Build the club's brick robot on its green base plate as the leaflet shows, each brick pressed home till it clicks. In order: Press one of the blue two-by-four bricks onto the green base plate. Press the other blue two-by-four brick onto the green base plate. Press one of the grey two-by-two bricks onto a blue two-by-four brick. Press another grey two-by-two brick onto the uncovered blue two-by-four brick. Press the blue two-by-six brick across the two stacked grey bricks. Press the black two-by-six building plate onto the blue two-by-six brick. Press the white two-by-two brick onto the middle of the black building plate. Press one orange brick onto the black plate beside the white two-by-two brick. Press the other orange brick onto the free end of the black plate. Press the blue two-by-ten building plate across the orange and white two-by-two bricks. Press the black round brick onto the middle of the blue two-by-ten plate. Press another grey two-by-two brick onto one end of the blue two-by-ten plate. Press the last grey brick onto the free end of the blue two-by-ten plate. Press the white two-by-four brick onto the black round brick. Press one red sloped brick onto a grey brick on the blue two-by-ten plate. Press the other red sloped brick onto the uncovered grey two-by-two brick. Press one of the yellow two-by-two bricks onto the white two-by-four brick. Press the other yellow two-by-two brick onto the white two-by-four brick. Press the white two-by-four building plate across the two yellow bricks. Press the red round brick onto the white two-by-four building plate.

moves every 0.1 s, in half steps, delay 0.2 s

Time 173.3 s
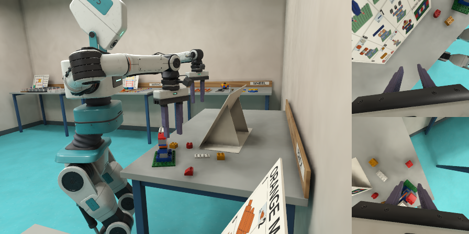C513 R496572469500600500428500430048e441503418 L530560597500600500409500459048e471499644

R539566469500432498500
R540572467500440498500
R529566474500464498500
R518550486500488498500
R507530495e509502505
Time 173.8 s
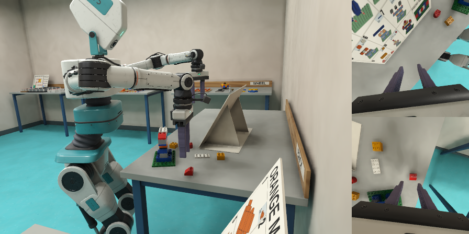C513 R507591460499600500483500401048e445510420 L530560597500600500409500459048e471499643

R502516500
R500506500
hold
hold
hold
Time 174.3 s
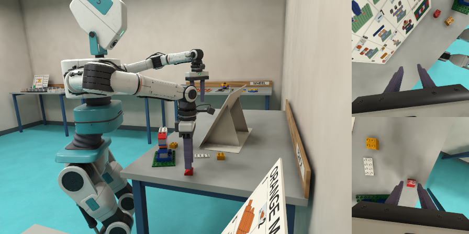C513 R508596459500600500484500401048e446510420 L530560597500600500409500459048e471499644

R500516498
R498532496
R498530498
R500518500
R500510500
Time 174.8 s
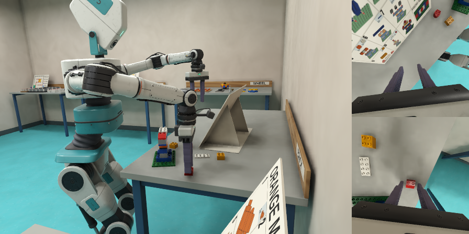C513 R507601459500600500484500401048e446512421 L530560597500600500409500459048e471499644

hold
hold
R500498500500500500460
R500498500500500500460
R500500500500500500460
hold
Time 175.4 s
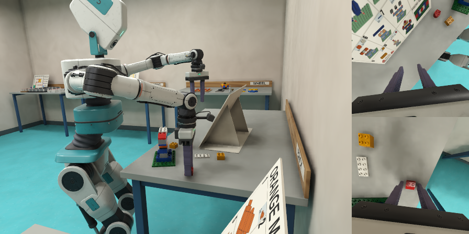C513 R507602459500600500484500401048e446512421 L530560597500600500409500459048e471499644

hold
R500500500500500500469
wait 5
R499472506
R494444515500504500500
R482420532500522500500
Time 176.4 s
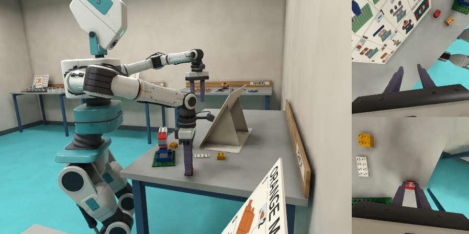C513 R507600459500600500484500401030e446512421 L530560597500600500409500459048e471499644

R474408549500542500500
R469406558500558502500e503464506
R467410562500566502500e510458513
R467416562500572502500
R467420562502574502500
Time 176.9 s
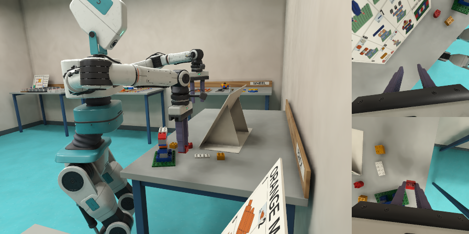C513 R501578470501600500451500413030e445503421 L530560597500600500409500459048e471499643

R468426566502574502500
R465436575500574502500
R462456589500572500500e533454540
R462478599502566500500e538454550
R462512601502554500500
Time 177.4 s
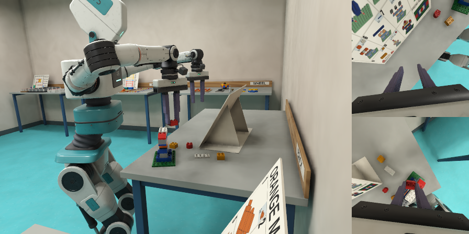C513 R492558490500600499406500465030e451492429 L530560597500600500409500459048e471499643

R467542595502538502500
R479556563502520502500
R490556531
R497542510
R500526502
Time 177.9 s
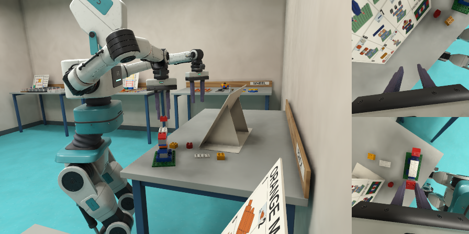C513 R483567512500600499400500501030e463489441 L530560597500600500409500459048e471499643

R500516500
R500510500
hold
hold
hold
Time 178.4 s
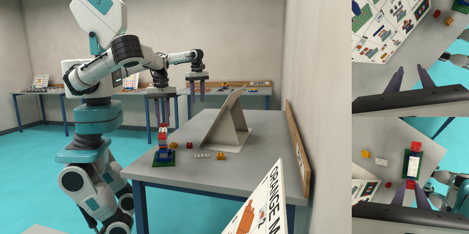C513 R483571513500600500400500501030e463491441 L530560597500600500409500459048e471499643

R500506500
R502510500
R502508500
hold
R500502498
R498502498
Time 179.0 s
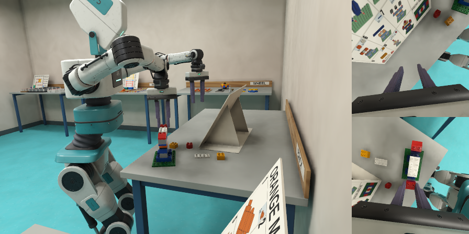C513 R483572513500600500400500501030e464492441 L530560597500600500409500459048e471499643

R498504500
R498504502
R500512502
R500518500e502502502
R500516500
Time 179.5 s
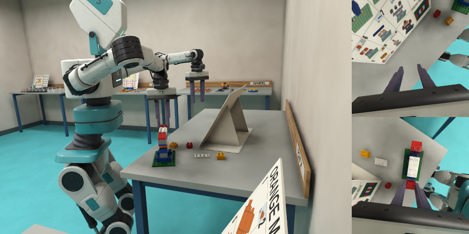C513 R483573513500600500400500501030e464492441 L530560597500600500409500459048e471499643

hold
hold
R500506500
R502500500500500500518
hold
hold
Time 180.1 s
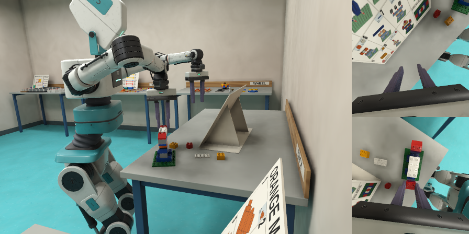C513 R483573513500600500400500501030e464492441 L530560597500600500409500459048e471499644

hold
R500498500
hold
hold
hold
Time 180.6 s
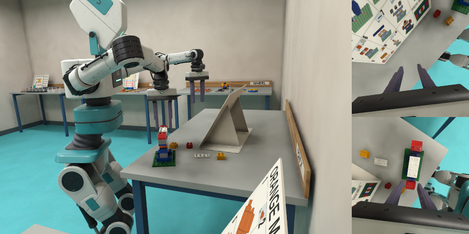C513 R483573513500600500400500501048e464492441 L530560597500600500409500459048e471499644

R506476497
R515456494500504500500
R548464482500526500500
R581484470500548500500
R590504465500562500500e505502505
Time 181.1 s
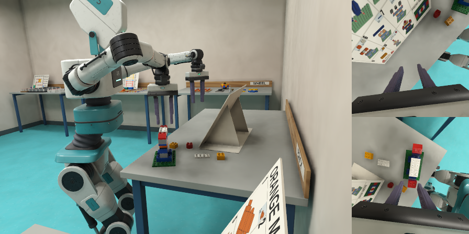C513 R491566510500600500401500514048e462490441 L530560597500600500409500459048e471499643

R583518468500568500500e509502511
R575520473500570498500
R571522473500570498500
R571522473500570498500
R569522474498570498500
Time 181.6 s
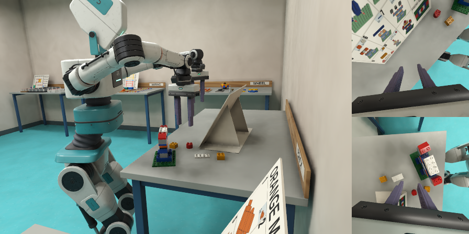C513 R513571502499600500430499571048e465492443 L530560597500600500409500459048e471499644

R569522474498568498500
R571524473500568498500
R577532473500570498500
R579542470500566498500
R571560473500552498500
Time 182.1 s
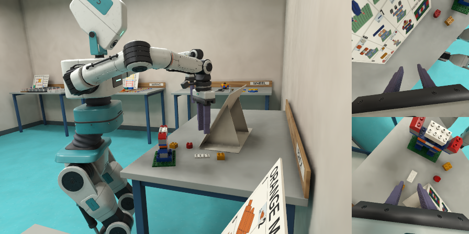C513 R533578494499600500490500599048e472497451 L530560597500600500409500459048e471499644

R558574479500536498500
R533568488500518498500
R512554497e508520513
R502534500e503506506
R500516502e500506500
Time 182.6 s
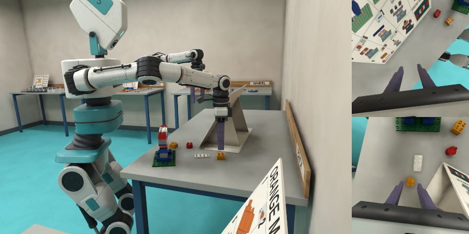C513 R543594490499600500513500599048e477508460 L530560597500600500409500459048e471499644

hold
R498502500
hold
R500500500
R502502500
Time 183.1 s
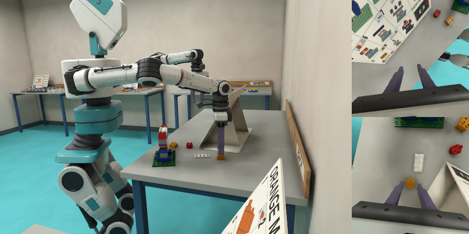C513 R543596490500600500512500599048e477508459 L530560597500600500409500459048e471499643

R500518500
R500532502
R500528500
R500518500
R500508500
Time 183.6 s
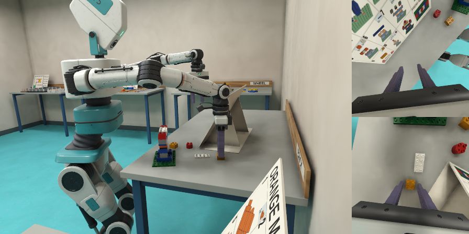C513 R543601491500600500512500599048e478511460 L530560597500600500409500459048e471499643

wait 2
R500500500500500500460
R500500500500500500460
R500500500500500500460
hold
R500500500500500500460
R500500500500500500469
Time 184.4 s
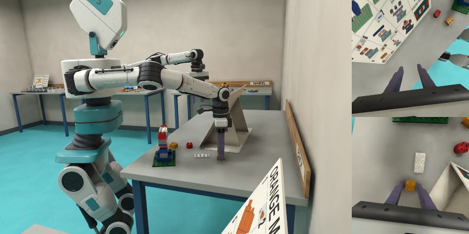C513 R543602491500600500512500599036e478512460 L530560597500600500409500459048e471499643

hold
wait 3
R498470500
R490440499
R464418500
R434414502500496500500
